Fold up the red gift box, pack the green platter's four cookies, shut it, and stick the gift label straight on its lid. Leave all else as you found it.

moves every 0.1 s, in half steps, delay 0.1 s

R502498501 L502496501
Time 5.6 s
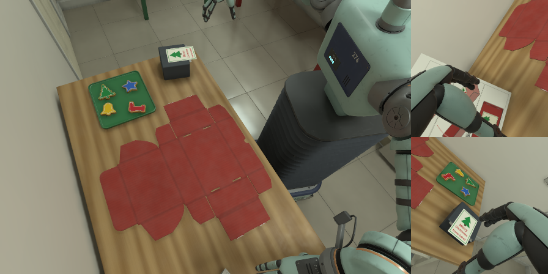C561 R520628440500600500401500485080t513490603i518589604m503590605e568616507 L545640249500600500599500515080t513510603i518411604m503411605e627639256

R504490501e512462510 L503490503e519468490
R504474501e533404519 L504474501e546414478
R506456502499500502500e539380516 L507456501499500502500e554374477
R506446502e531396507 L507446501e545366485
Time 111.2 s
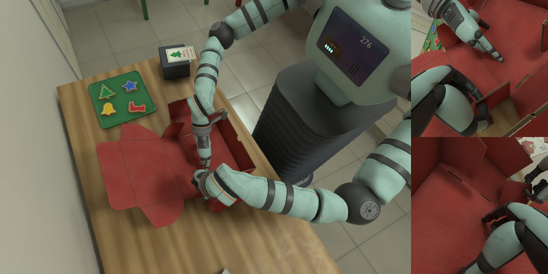C561 R507686331500600500505500400062t513488602i513590603m505536563e521635424 L503671298490595471546478414000t515471591i516456592m505463562e587626279

Ri501485504 L509498505494504501500t501496498i501504497
Ri501485504 L515500507492508501500t501490493i502511492m500500498
L518500509489510501500t502484489i503516487m500500497
L525502510486510501500t502483489i503517487
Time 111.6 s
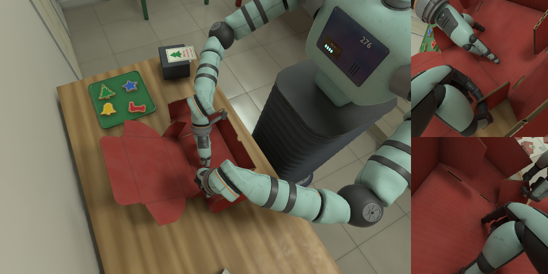C561 R507686331500600499505499400061t513488602i513588604m505536563e521635425 L506671299488593467543474413000t515470590i516456592m505463561e589626278

L531504512483512502500t502482489m500500497
Rt502505501i501486503 L534506512486510501500i504517487m500500497
L532510511
L528512510t501482488m500500497
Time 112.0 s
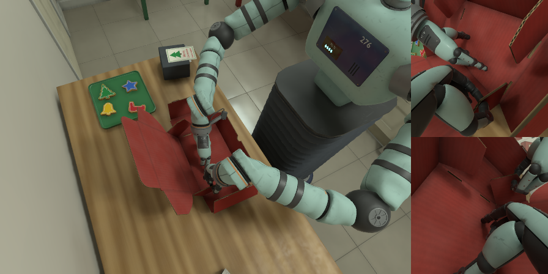C561 R507686331500600499505499400061t513488602i513588604m505536563e521635425 L512672302483589458537466413000t516469591i516456591m505463558e593628276

L522512508
L515508504
Rt501506501 Lm500500498
Ri500486503
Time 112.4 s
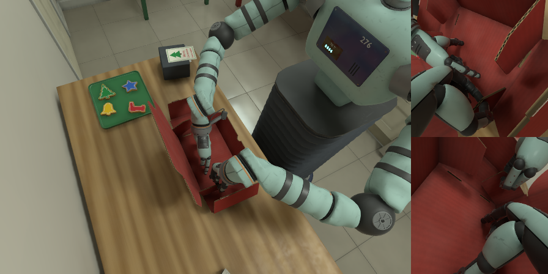C561 R507686331500600499505499400061t513488602i513588604m505536563e521635425 L515674303483589458537466413000t516469591i516457591m505463555e596630274

hold
Lt501482487i504517488m500499498
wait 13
Lt500482486
hold
hold
L510506503
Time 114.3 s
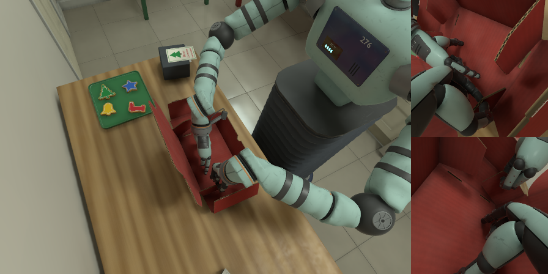C561 R507686331500600499505499400061t513488602i513588604m505536563e521635425 L515674303483589458537466413000t516469591i516457591m505462552e596630274

L518514507
L516516505e512518502
R499514504 L513514503e509516505
R499502504i501486503 L509510502
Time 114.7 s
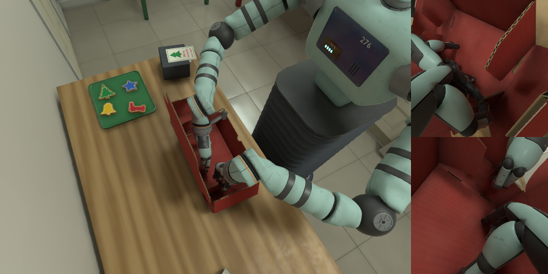C561 R507686331500600499505499400061t513488602i513588604m505536563e521635425 L518677304483589458537466413000t516470591i516457591m505462552e598632274

R501482506 L504506501i503516490
R504458508
R510436510t499498501i500501500
R515416517t499496501i499511498
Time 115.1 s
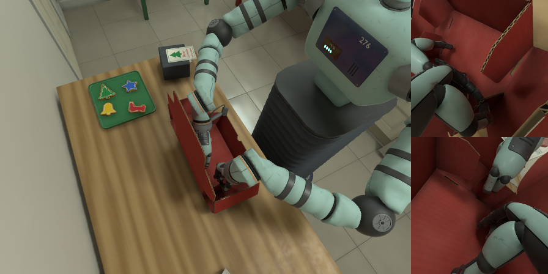C561 R508680332500600500505500400049t514494603i514575607m505536563e520633426 L519677305484589458537466413000t516470591i516458591m505462552e599633274

R515406523497504500500i499513497
R511416540491520505500
R507436558484538507500i500504499
R504464565477550510500t500499500i500503499 Lt500480485i503514490
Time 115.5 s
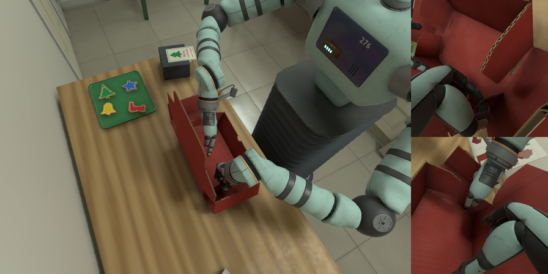C561 R510662339496600495494494400058t513490603i513586605m505536563e516626435 L519677305484590459537467413000t516470591i516458591m505462552e599633274

R498484566474554510500
R497494564473556511500e553564571
R498498563474556513500
R498498563474556513500
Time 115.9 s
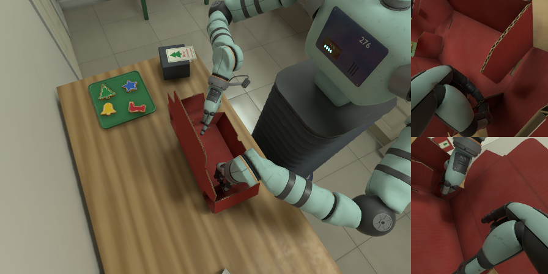C561 R509659352483596479457474414061t513489603i513589604m505536563e522634453 L519678305484589458537466413000t516470591i516458590m505462552e599633274

R498498563474556513500
R499498556477550512500
R499498543484540510500
R500498523492522507500
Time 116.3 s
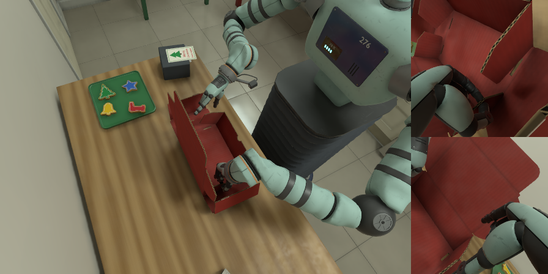C561 R508658365466590472432456442061t513489603i513589604m505536563e538648462 L519678305484589458537466413000t516470591i516458591m505462552e599633274

R499500507497508503500
hold
Li503514492
hold
hold
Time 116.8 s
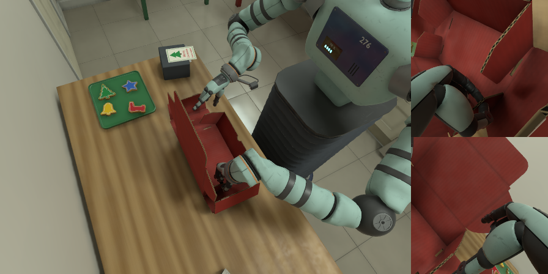C561 R507658367463588472429453448061t513489603i513589604m505536563e543652463 L519678305484589458537466413000t516470591i516458591m505462552e599633274

Rt504503501i500502499
Rt528520501i502508497m500500512 L501502498
Rt547546491i506522488m498525538
Rt545568474i508529480m498569537
Rt516576460i508524481m499586513
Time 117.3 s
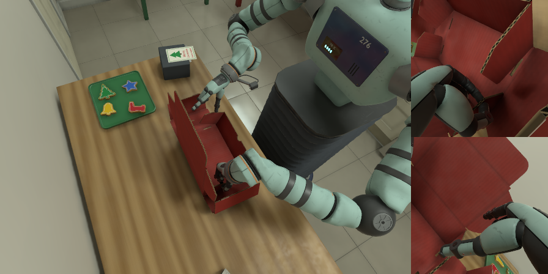C561 R507658367463588472429453447045t549516602i516602598m504544590e543652463 L519678305484589458537466413000t516470591i516458591m505462552e599633274

Rt491559465i505513487m501567490
Rt482534479m501531484
Rt489513491
Rt492505498m500507493
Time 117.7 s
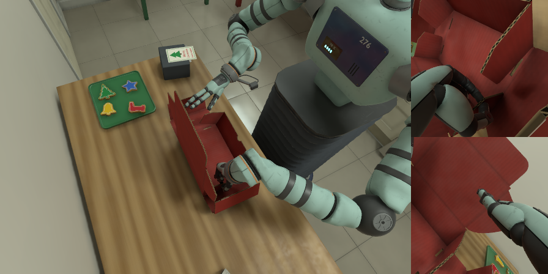C561 R507658367463588472429453447025t553584563i522619584m504623591e543652463 L519678305484589458537466413000t516470591i516458591m505462552e599633274

R504508501m500505495 Lt500480484
R510528503t496502500
R516548505t498501501
R521562506499500502500e529510518
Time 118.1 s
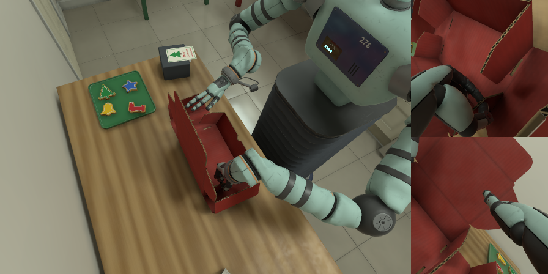C561 R508663367462588472429453447024t547587562i522618584m504629586e545653464 L519678305484589458537466413000t515470591i516458591m505462552e599633274

R522564508t499500500e530510517
R522558508499502502500e530510514
R515546504499502502500t497501500e522510508
R501532498497500503500t495502500
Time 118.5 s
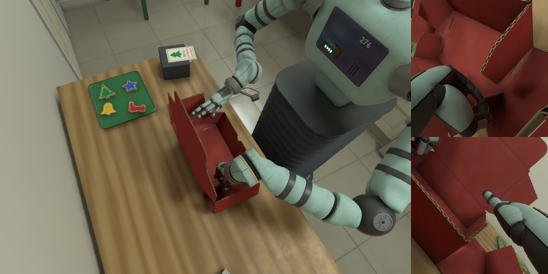C561 R513676369461588471429452449024t547587562i522618584m504629586e552655468 L519678305484589458537466413000t515470591i516458591m505462552e599633274

R491522495496500505500t498501500
R491514495t501500500
R491510495t503499500
R491506495499500502500
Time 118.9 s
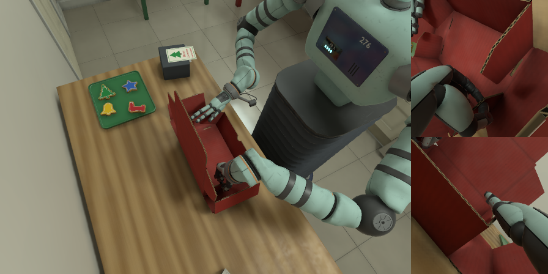C561 R511681368459586470430449449023t545588562i522618584m504629586e553656467 L519678305484589458537466413000t515470591i516458591m505462552e599633274

R488504493
R482502491501502498500
R479502488t501499500
R479504488t502499500 Lt501480483i503514493
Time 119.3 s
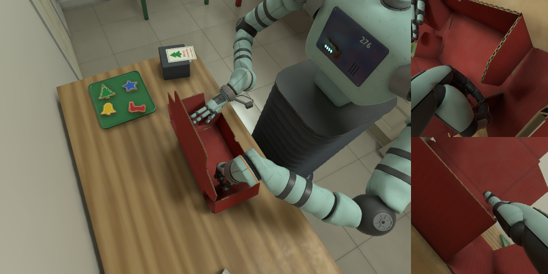C561 R508682366459586470430449450023t546588562i522619584m504629586e552656466 L519678305484589458537466413000t515470591i516458591m505462552e599633274

R482504491503500500500t501499500
R491504495505500497500
R498506499505500494500
R503506500505498494500
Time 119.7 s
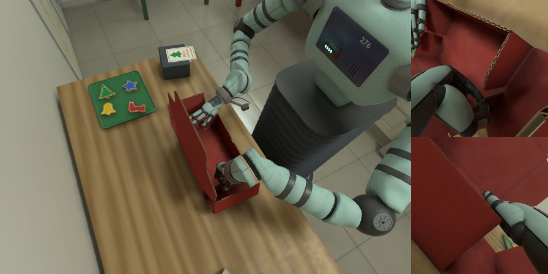C561 R505683365461588472429452449024t547587562i522619584m504629586e549656463 L519678305484589458537466413000t516470591i516458591m505462552e599633274

R504508501505494494500t499501500
R504510501506494492500
R503514503508496493500e484488500
R503516503507496495500t501500500
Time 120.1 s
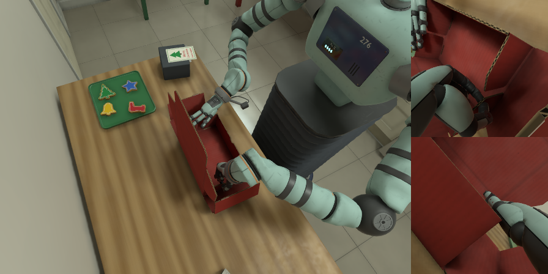C561 R505684365467591474428458445025t546588562i522619584m503632581e547654463 L519677305483589458537467413000t516470591i516457591m505462552e599633274

R503518503505498494500
R503520503505500494500
R503520503507500495500t502499501m500495506
R502520501m500492510
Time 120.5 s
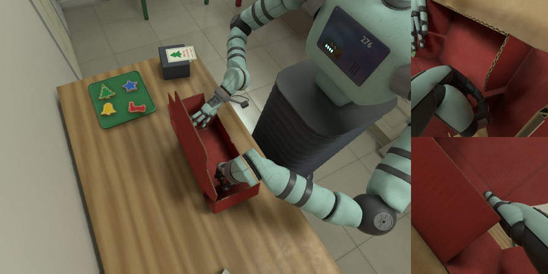C561 R506684365470592475427462444026t546588562i522619584m504635577e545653463 L519678305483589459537467413000t516470591i516457591m505462552e599633274

Rm500491512
Rm500488514
Rm500488515
Ri500502497m499487515 Lt501482486i502512496m500500501
Rm499486516 Lt499491498i499501507m500502510
Rm499485517 Lt499506511i498480515m499495534
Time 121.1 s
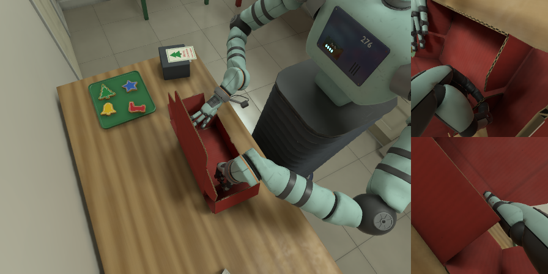C561 R506684365471592476427462443027t546588563i522619583m504635578e545653463 L519678305484590459537467413000t515470591i516457592m505462552e599633274

Rm499484518 Lt494530514i499463512m498467549
Rm499483518 Lt498538511i502461505m498453542
Rt502499500m499482518 Lt499533503i501474499m499453527
Rm499482519 Li502489498
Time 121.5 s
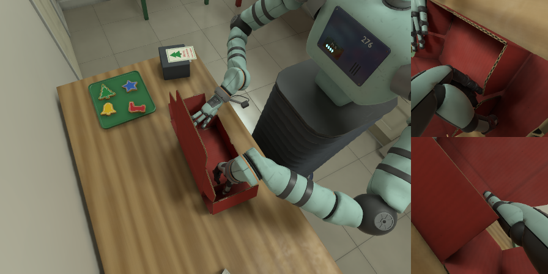C561 R506684365470592475427461444026t546587563i522619584m504634579e545653463 L520677305484589458537466413029t512484604i514431607m504454591e599633274

Rm499480520 Lt501508498i502495499m500486500
Rm500479520 Lm500492499
Rm500479521 Li502497499
Rm500478521
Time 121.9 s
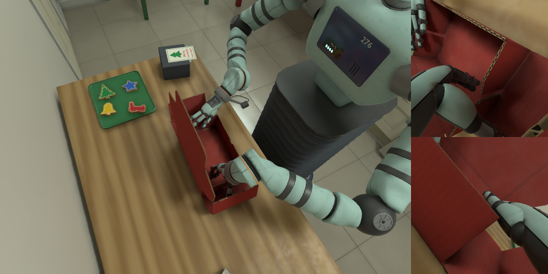C561 R506684365469592475427461444026t547587562i522619584m504633579e545653463 L519678304484589458537466413080t513509604i517412605m503413606e599633275

Rm499477521 Lt500496501i500503501m500501500
Rm499478520 L499482502t500490501i500510501m500507500
Rm499478520 L500458503t500485501i500515501m500512500
Rm500477520 L502430504t500487500i500512500m500512500
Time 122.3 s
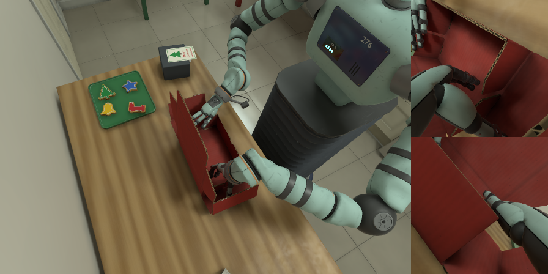C561 R506684365469592475428460444026t547587562i522619583m504633581e545653463 L519677305484589458537466413079t513506604i518415605m503413605e599632274

Rm500475522 L501410506t500489500i500510500m500512500
Rm500474522 L508410493510500503500t500496500i500504500m500507500
Rm500474522 L518420478526500509500t500496500i500504500m500505500
Rm499473523 L526452459543500514500i500501500m501500500
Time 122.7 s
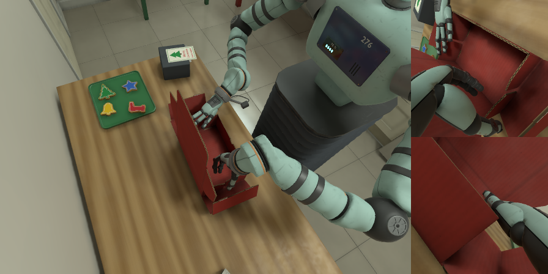C561 R506684365468591475428460444026t547587562i522619583m504632581e545653463 L520659305483590461537469413051t513492605i518429606m503427605e598623269

Rt501500500m499472523 L531490446553498517500t500489499i500506500m500502500e591542476
Rm499474522 L535512438559498519500t500499500i500501500m500503500e597558491
Rm500472523 L534520435560498521500e589560505
Rm500472523 L533524437559496522500
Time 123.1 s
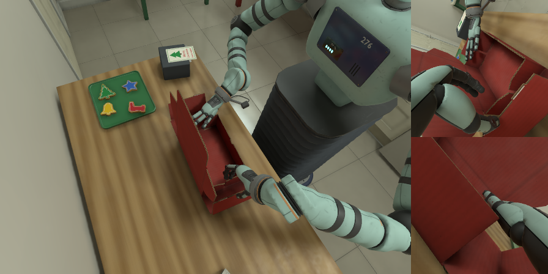C561 R506684365468591475428459444026t548587562i522619583m503632582e545653463 L527655296471596496539508408042t513486604i518433606m504430605e615629264

Rm500471523 L529528441556496523500
L523538452556496523500
Rm501470524 L517552463554498523500
L511554473548498521500
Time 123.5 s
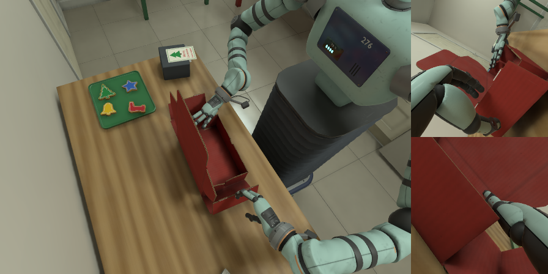C561 R506684365468591475428459444026t547587562i522619583m503632582e545653463 L533660284455582535536552423045t513489605i518431605m503431605e627641269

Rt500499501m501469524 L505548484539498516500e475540544
L503532493522500510500e475526534
Rm501468524 L500514500509500505500
Rt501500500
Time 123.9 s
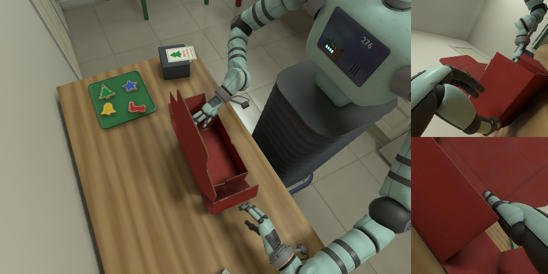C561 R506684365468591474428459444026t546587563i522620583m503631582e545653463 L535669281445562556527576442045t513489605i518431605m503431605e624650278

Rt500501500i500501498
hold
Rt500500499m500468524
Rt501500500
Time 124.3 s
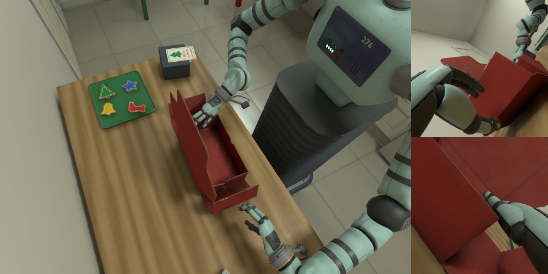C561 R506684365468591474428459444025t546587563i522619583m503631583e545653463 L535669281444561556527577442045t513489605i518431605m503431605e623650278

Rm501467524 L497500500
hold
hold
Rt501499500 L496498502
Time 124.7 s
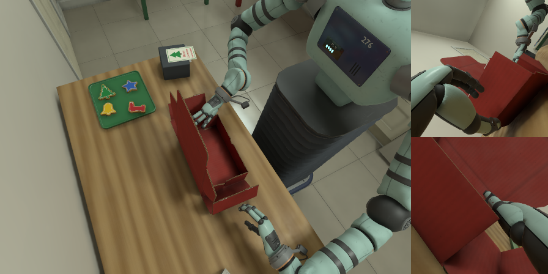C561 R506684365467591474428459444025t546588562i522619584m503631583e546653463 L535670281444562556527577442045t513489605i518431605m503431605e623650278

hold
L486500514498502499500
Rt501499500 L474502533500504497500e476512520
Rt503499501m501467524 L469504542e475518528
